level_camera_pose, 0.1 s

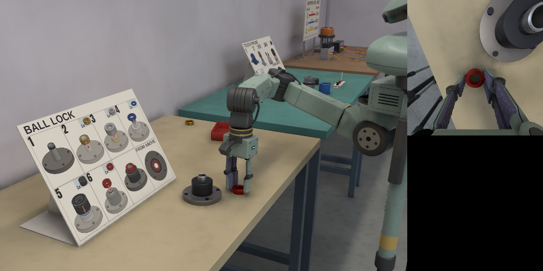R 101 538 1145, 0 100 0, -77 0 64, 38. Base. Camera 1423, 0 32 95, 100 0 0
R525634536500600500423500564038 B500500500

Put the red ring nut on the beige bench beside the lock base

R525635536500600500423500564053
